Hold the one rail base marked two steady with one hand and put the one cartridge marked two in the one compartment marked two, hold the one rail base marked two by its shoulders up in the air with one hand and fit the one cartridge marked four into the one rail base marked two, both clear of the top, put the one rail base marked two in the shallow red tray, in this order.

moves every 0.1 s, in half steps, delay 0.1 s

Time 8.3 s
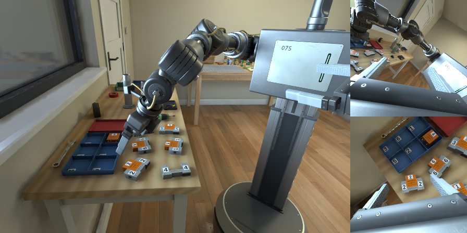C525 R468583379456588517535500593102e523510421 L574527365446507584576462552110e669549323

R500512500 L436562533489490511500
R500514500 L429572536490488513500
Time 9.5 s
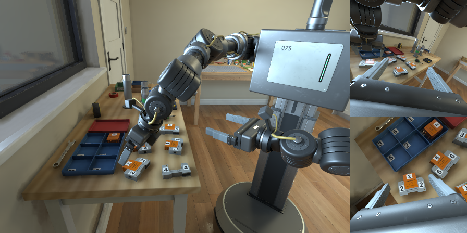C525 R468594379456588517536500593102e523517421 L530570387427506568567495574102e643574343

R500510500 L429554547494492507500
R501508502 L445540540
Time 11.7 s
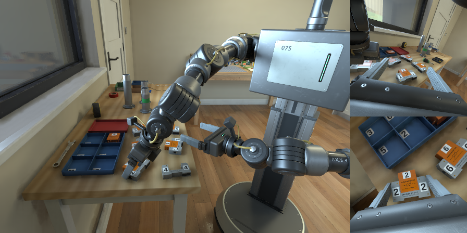C525 R468608380456588517535500594089e525528419 L516581398424506564564500576102e633577352

R500498500500500500490
R501500502500500500490
hold
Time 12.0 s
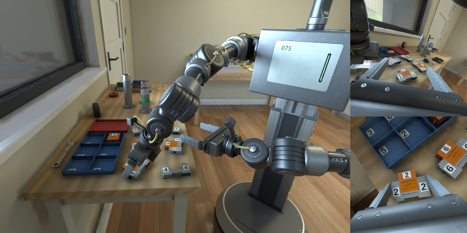C525 R468608380456588517535500594089e525527419 L516581398424506564564500576102e633577352

hold
R500498500
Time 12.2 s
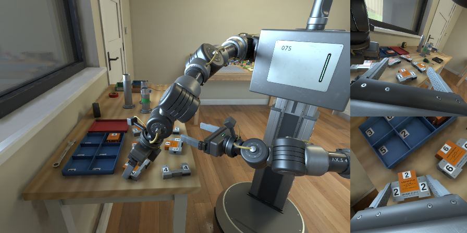C525 R468608380456588517535500594089e525527419 L516581398424506564564500576102e633577352

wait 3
R500478500
R503452501500502500500
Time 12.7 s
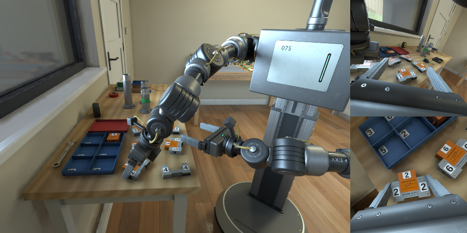C525 R468607380456588517535500594089e525526420 L516581398424506564564500576102e633577352

R511422511500504500500
R528410525500508500500
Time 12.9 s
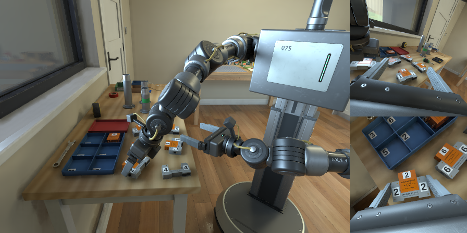C525 R468602380456588517536500593089e522520421 L516581397424506564564500576102e633577352

R548420547500514500500e455400549
R570442568499520498500e463400550
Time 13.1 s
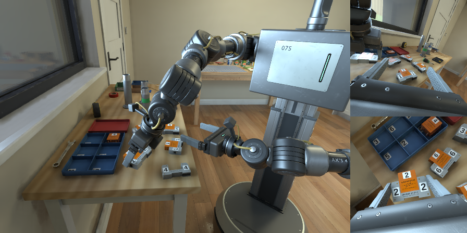C525 R471592383456588518538501592089e517510426 L516581397424506564564500576102e633576352

R583464580499526498500e474410548
R589474584501528497500e491418536
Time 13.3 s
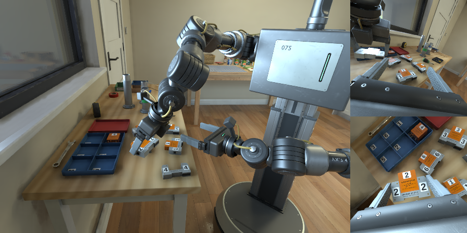C525 R476588388457588520543501590089e516504429 L516581398424506564564500576102e633576352

R589478584501528497500e503424527
R583478580502526499500e512426523
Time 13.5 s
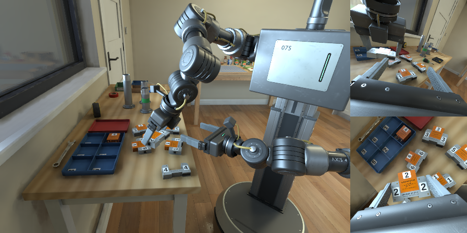C525 R488585398460588524553501585089e514492434 L516581398424506564564500576102e633576352

R566484565502520499500e515442515
R547488545503514497500e509466511
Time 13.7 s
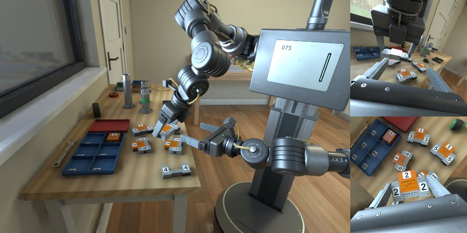C525 R496583406461588527560502580089e516486436 L516581398424506564564500576102e633576352

R525494524503510497500e502486506
hold
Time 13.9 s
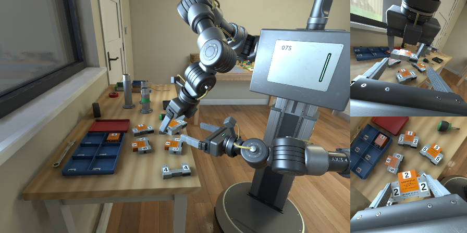C525 R499582409463588529562501578089e516484437 L516581398424506564564500576102e633576352

hold
hold
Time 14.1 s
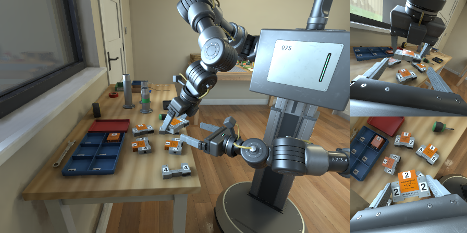C525 R500582410464588530564500577089e516484437 L516581398424506564564500576102e633576352

hold
hold
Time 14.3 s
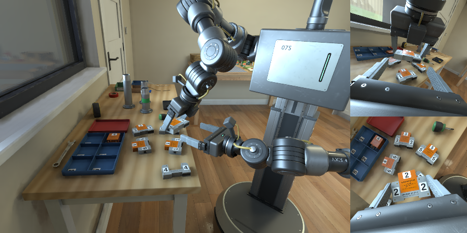C525 R500582410464588530564500577089e516484437 L516581398424506564564500576102e633576352

R500500500
L492500506
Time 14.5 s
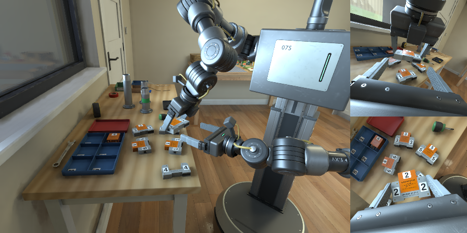C525 R500582410464588530564500577089e516484437 L516581398424506564564500576102e633576352

L479500513
L465500525
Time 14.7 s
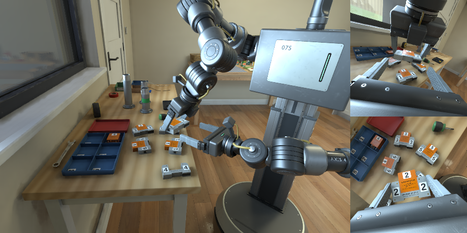C525 R500582410464588530564500577089e516484437 L514581399424505564564500576102e631576353

L452500535
L453500537
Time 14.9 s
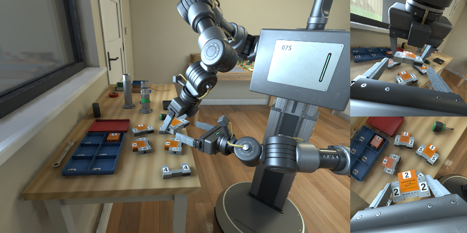C525 R500582410464588530564500577089e516484437 L509581402424505565565499576102e626575356

L462500529
L479502517
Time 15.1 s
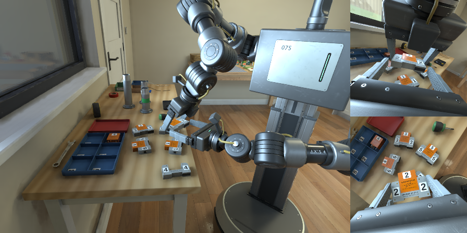C525 R500582410464588530564500577089e516484437 L505581405424506565565500576102e622573359

hold
hold
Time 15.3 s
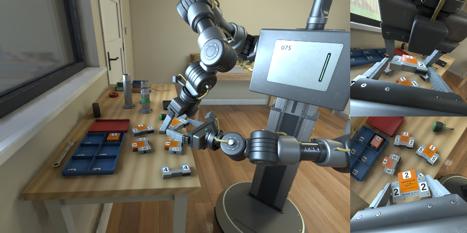C525 R500582410464588530564500577089e516484437 L504581406424506564565500576102e621573360

hold
L500500500498500501460
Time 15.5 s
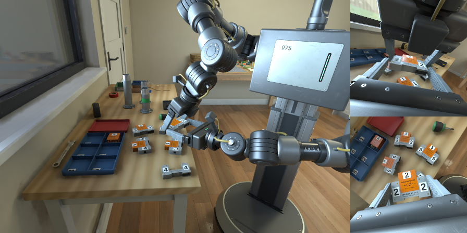C525 R500582410464588530564500577089e516484437 L504581406424506564564500576102e621573360

L500500500498500501460
L500498500500500500460
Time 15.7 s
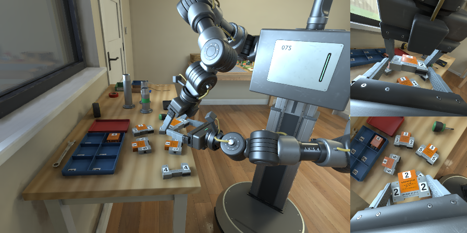C525 R500582410464588530564500577089e516484437 L504581406424506564565500576089e621573360

L500498500500500500460
L500498500501500502490
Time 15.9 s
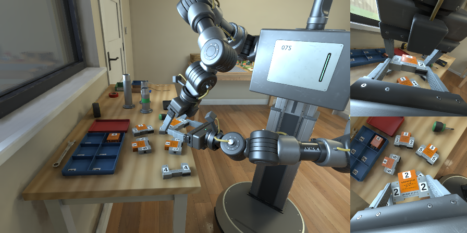C525 R500582410464588530564500577089e516484437 L504581406424506565565500576089e621573360

L500500500501500502490
L500500500500498500490
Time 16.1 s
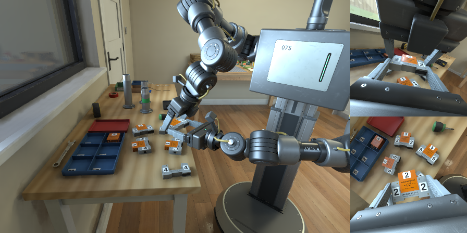C525 R500582410464588531564500577089e516484437 L504581406424505565565501576089e621573360

hold
L500498500
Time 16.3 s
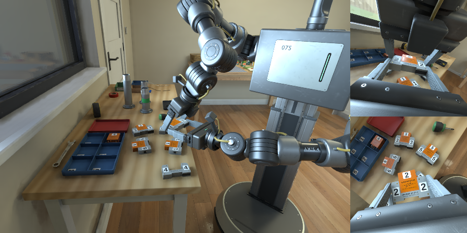C525 R500582410464588530564500577089e516484437 L504581406424506564564500577089e621573360

hold
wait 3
R501500502500500500510
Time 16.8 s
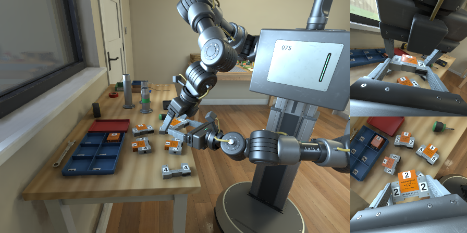C525 R500582410464588530564500577089e516484437 L504581406424506564564500577089e621573360

R501500502500500500508
hold
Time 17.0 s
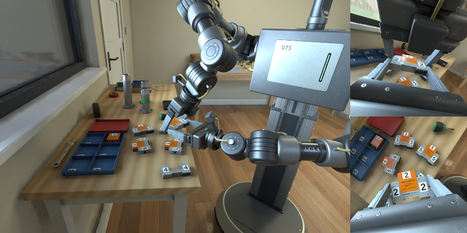C525 R500582410464588530564500577098e516484437 L504581406423506564564500577089e621573360

hold
R495500504
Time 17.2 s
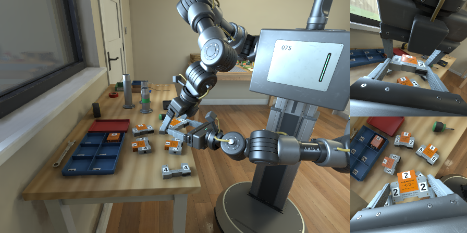C525 R500582410464588530564500577097e516484437 L504581406423506564564500577089e621573360

R486500512
R478500520
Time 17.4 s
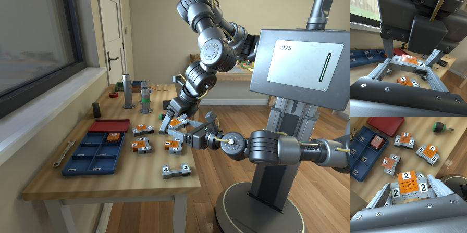C525 R499582411464588530564500577097e515484438 L504581406423506564564500577089e621573360

R476500521
R481500517
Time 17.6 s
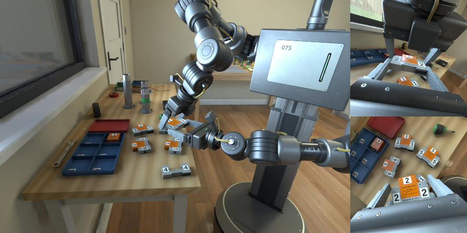C525 R496582414464588530564500577097e513484440 L504581406423506564564500577089e621573360

hold
R499498503500502500500
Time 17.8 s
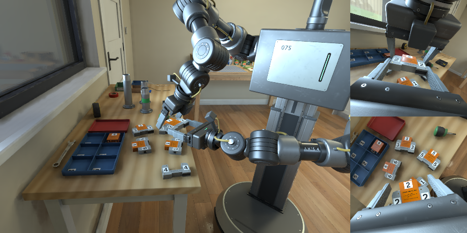C525 R495582415464588530564500577097e513484441 L504581406423506564564500577089e621573360

hold
R500500500500500500460
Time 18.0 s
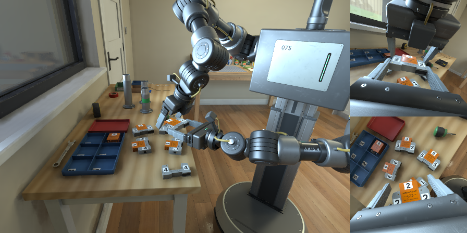C525 R495582415464588530565500576097e512484441 L504581406423506564564500577089e621573360

R500500500500500500460
R500500500500500500460
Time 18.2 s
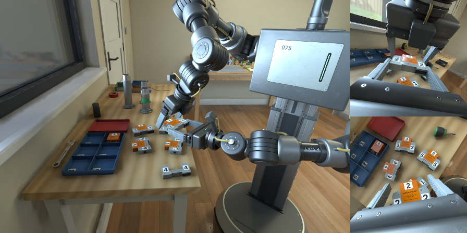C525 R495582415464588530565500576090e512484441 L504581406423506564564500577089e621573360

R500500500500500500460
R502500499500500500460
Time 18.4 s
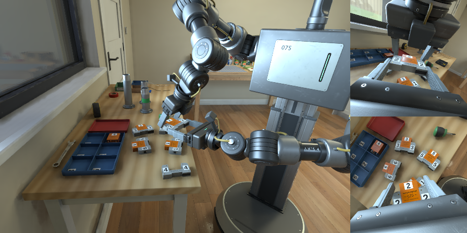C525 R495582414464588530565500576062e512484441 L504581406423506564564500577089e621573360

R501500502500500500460
R500498500500500500460
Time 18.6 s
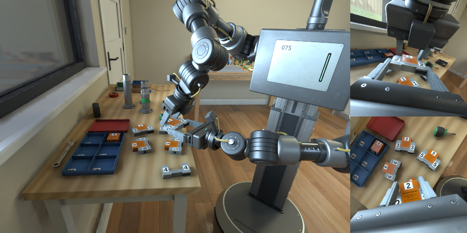C525 R495582414464588530565500576045e512484441 L504581406423506564564500577089e621573360

R501498502500500500490
R503500501500500500490
R503500501500500500490
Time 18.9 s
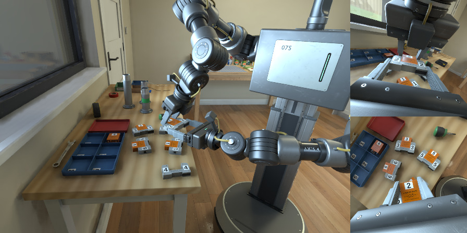C525 R495582415464588530565500576045e512484441 L504581407424506564564501577089e621573360

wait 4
R495500504 L501500497
R490500508 L503500497
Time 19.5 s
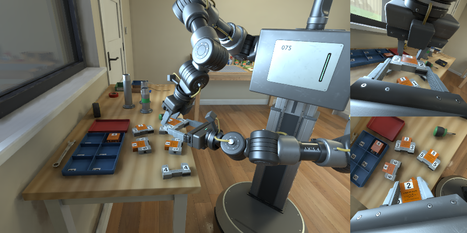C525 R495582414464588530565500576045e512484441 L504581406423506564564501577089e621573360

R483498516 L505500496
R476498521 L508500492
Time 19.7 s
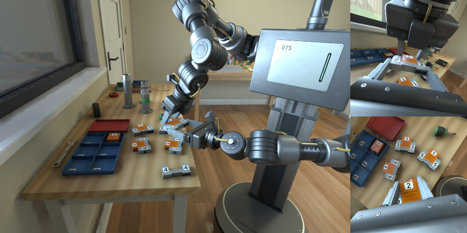C525 R495582415465589530564500576045e512484442 L504581407423506564564500577089e621573360

R470498528
R462500533 L514502486
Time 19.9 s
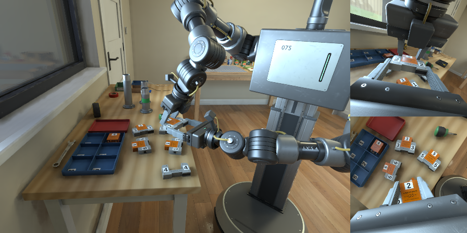C525 R493582416466590528564500577045e510483445 L503581408423505564564501577089e620573361

R452500542
R453502539e483496531
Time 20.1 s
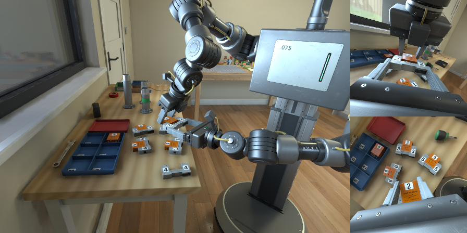C525 R490582419465589530565500576045e509483446 L504581406423506564564500577089e621573360

R473500524
hold
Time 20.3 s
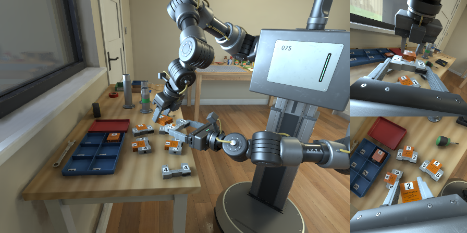C525 R485582423464588530565500576045e507483450 L505581405423506564564500577089e622574359

hold
R501498497
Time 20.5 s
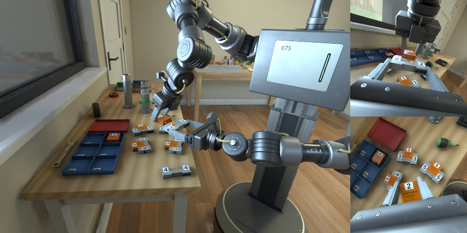C525 R485582423464588530565500576045e507483450 L505581405423506564564500577089e622574359

hold
hold
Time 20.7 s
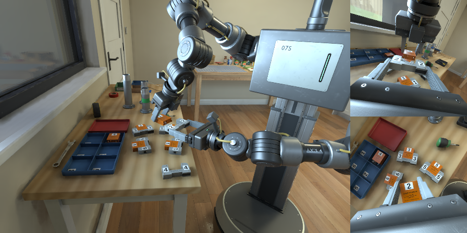C525 R485582423464588530565500576045e507483450 L505581405423506564564500577089e622574359

hold
R484504494500492500500
R466510486500484500500
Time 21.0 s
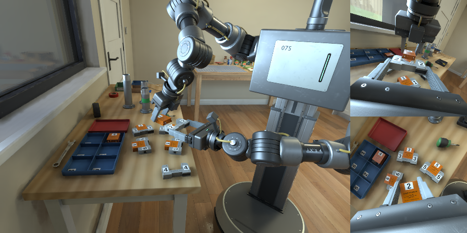C525 R485582423464588530564500577045e507483450 L505581405423506564564500577089e622574359

R442518476499476498500
R427522470497468499500e480530509
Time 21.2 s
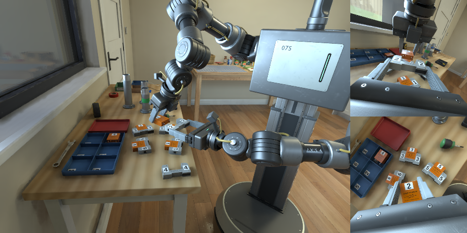C525 R480583421463588528559499581045e506485450 L505581405423506564564501577089e622574359

R416526466497462499500e473542513
R415528462497460499500e468552518
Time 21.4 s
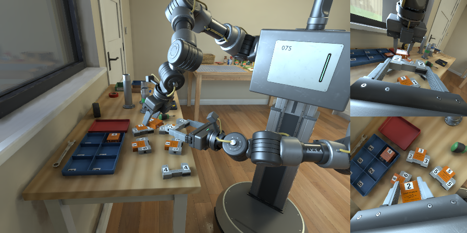C525 R472586418460589523549499587045e503489451 L505581405423506564564500577089e622574359

R415528462498460501500e465564521
R414528460498460501500e468568522
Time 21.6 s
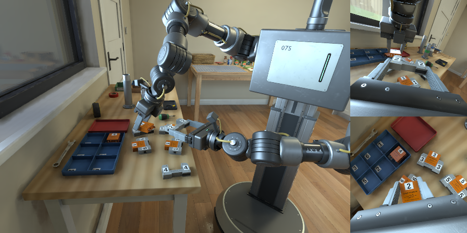C525 R464589414458589517536499593045e500495453 L505581405423506564564500577089e622574359

R413528463498460501500e472570521
R413526463498460501500e478568514
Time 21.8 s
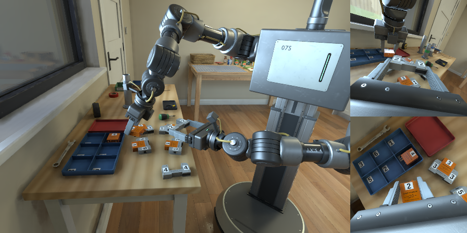C525 R455592410457589511523499597045e497503454 L505581405423506564564500577089e622574359

R413526463498460501500e485568506 Le499504507
R420530464498462501500e493566494
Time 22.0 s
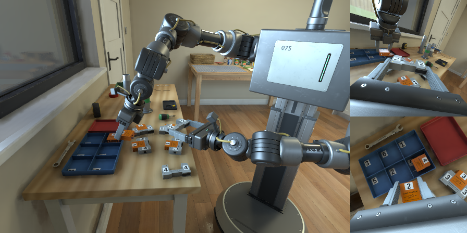C525 R446595406456590505509500600045e496509455 L505581405423506564564501577089e622574359

R438542472498472501500e501564487
R460550482498482501500e505552485
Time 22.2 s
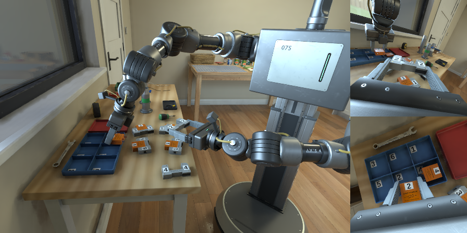C525 R438598403456590499497500600045e496516453 L505581406423506564564500577089e622574360

R483546490498490501500
R496534495498496501510
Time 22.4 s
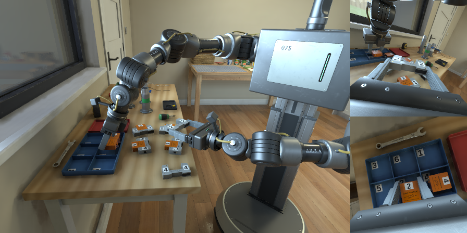C525 R435604401456590496492500600045e497520452 L505581406423506564564500577089e622575360

R502518499500500500505
R500506500500500500500
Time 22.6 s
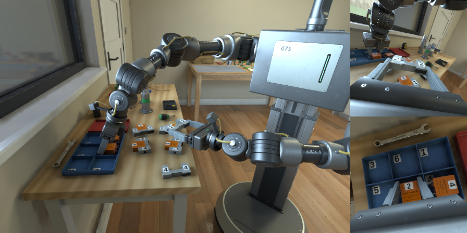C525 R434607401456590496491500600054e497522451 L505581405423506564564500577089e622575360

hold
hold
